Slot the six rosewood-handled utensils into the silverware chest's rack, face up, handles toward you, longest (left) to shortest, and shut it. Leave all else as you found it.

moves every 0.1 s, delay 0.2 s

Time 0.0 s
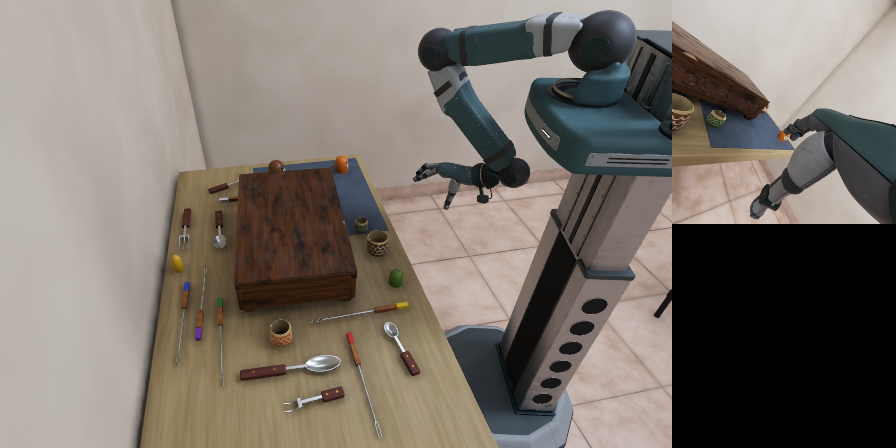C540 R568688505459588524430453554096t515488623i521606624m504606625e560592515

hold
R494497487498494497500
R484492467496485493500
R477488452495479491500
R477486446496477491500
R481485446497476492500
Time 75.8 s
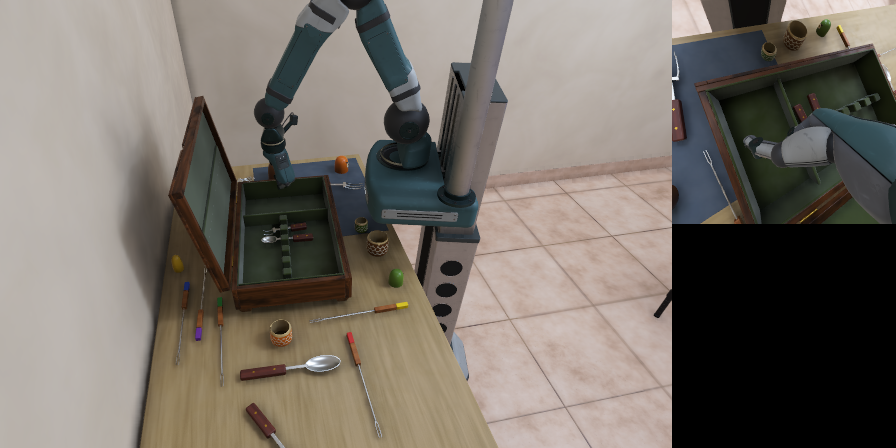C540 R455684514472581552543559431000t564535615i520543618m505540564e507554504

R464509554501539501500
R461514552501539501500
R457519547501540502500
R452523542502542503500
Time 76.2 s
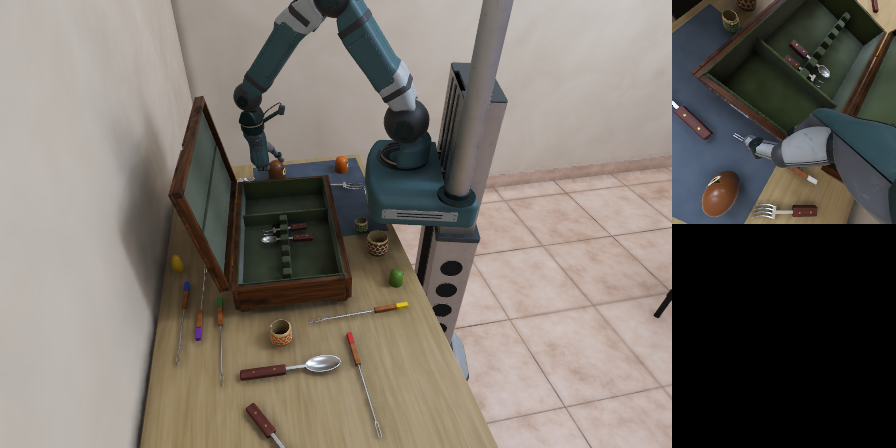C540 R443686539504580559500559420000t564535615i520543618m505540564e495562515

R448525536502544505500
R446524530502543506500
R450520522501539506500
R457516516501533506500
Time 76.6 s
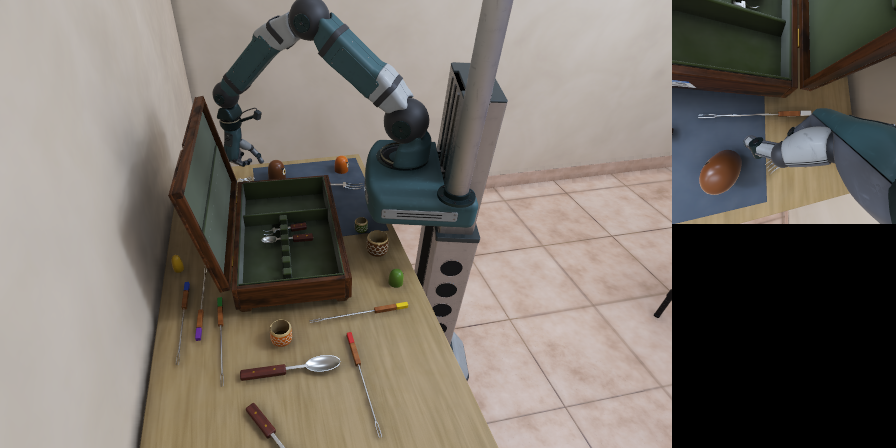C540 R424694557537580548452560436000t564535615i520543618m505540564e480579527

R470511510501523506500
R482507505501514504500
R491503501
hold
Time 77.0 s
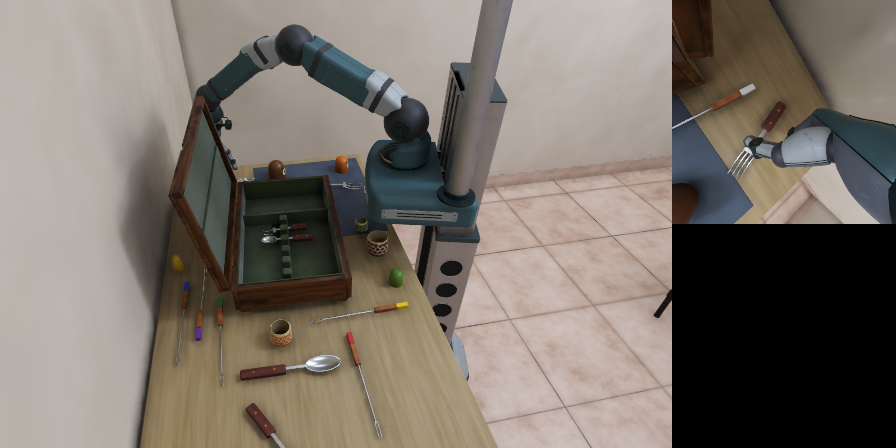C540 R407701564550582527424556468000t564535615i520543618m505540564e472595533

hold
hold
R493513490500498500500t501499500
R487524480500496500500
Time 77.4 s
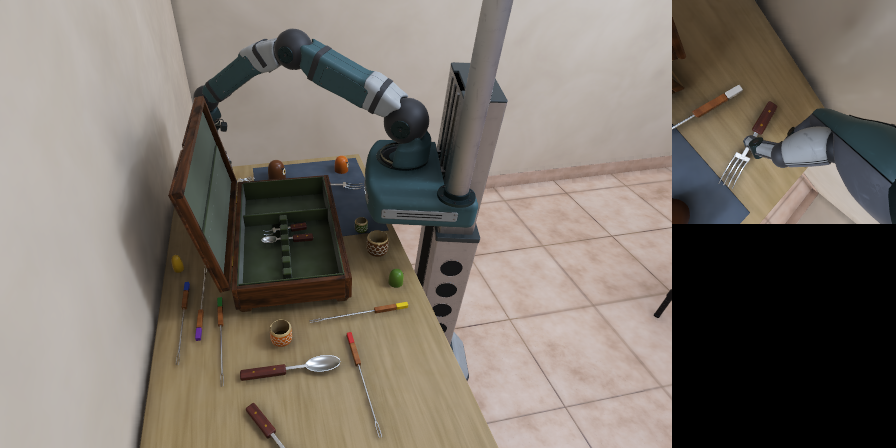C540 R405701564550583525421555472000t564535615i520543618m505540564e471597533

R487528480500496500500
R491525486500497501500t501499500
R495522493
R498518497t501499500
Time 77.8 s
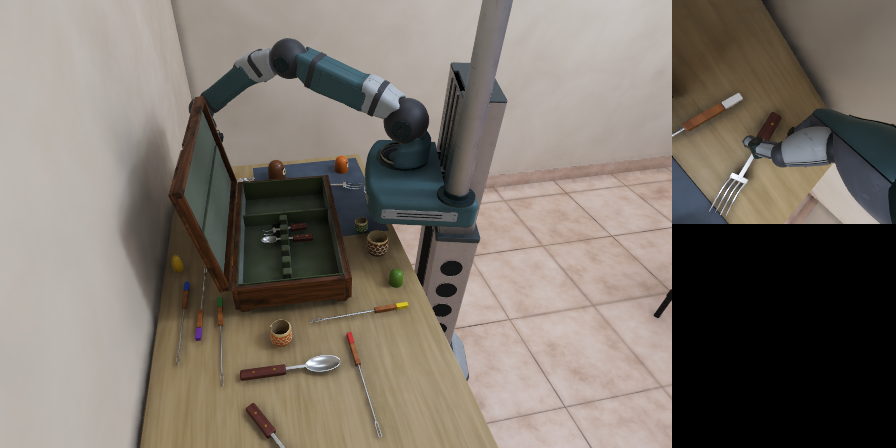C540 R401709558549583527423555469000t565534615i520543618m505540564e468603530

R499510499t501499500
Rt501499500
Rt501499500i500502502
Rt501499500i500504502
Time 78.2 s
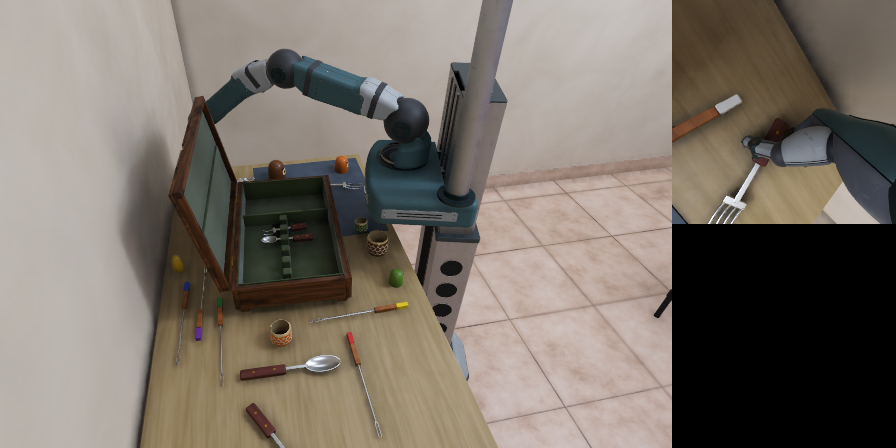C540 R399716556548583528423555468000t566533615i520542617m505540564e466608530

Rt491496504i500505503
Rt491495504i500505502
Rt491502504
Rt490511502
Rt490511502i501505502
